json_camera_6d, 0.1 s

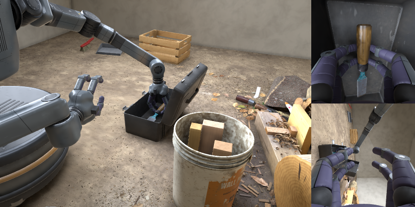R -219 -49 951, 12 -47 88, 5 -88 -47, 52, tips 22 -36 176, 22 35 176, -22 35 176, -22 -36 176. L 27 38 1572, 7 89 45, 90 13 -41, 28, tips 22 24 174, 22 -23 174, -22 -23 173, -22 22 173. Camera 814, 4 -88 -47
{"right": {"position": [-0.219, -0.049, 0.951], "rotation": [-0.991, -0.099, 0.088, 0.046, -0.880, -0.473], "gripper": 0.052, "thumb": [0.022, -0.036, 0.176], "index": [0.022, 0.035, 0.176], "middle": [-0.022, 0.035, 0.176], "ring": [-0.022, -0.036, 0.176]}, "left": {"position": [0.027, 0.038, 1.572], "rotation": [0.428, -0.434, 0.793, 0.901, 0.135, -0.413], "gripper": 0.028, "thumb": [0.022, 0.024, 0.174], "index": [0.022, -0.023, 0.174], "middle": [-0.022, -0.023, 0.173], "ring": [-0.022, 0.022, 0.173]}}

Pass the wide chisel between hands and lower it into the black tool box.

{"right": {"position": [-0.219, -0.049, 0.951], "rotation": [-0.991, -0.099, 0.088, 0.045, -0.879, -0.474], "gripper": 0.052, "thumb": [0.022, -0.036, 0.176], "index": [0.022, 0.035, 0.176], "middle": [-0.022, 0.035, 0.176], "ring": [-0.022, -0.036, 0.176]}, "left": {"position": [0.027, 0.045, 1.576], "rotation": [0.428, -0.435, 0.793, 0.901, 0.133, -0.413], "gripper": 0.013, "thumb": [0.023, 0.002, 0.164], "index": [0.021, 0.008, 0.160], "middle": [-0.023, 0.007, 0.160], "ring": [-0.023, -0.008, 0.159]}}
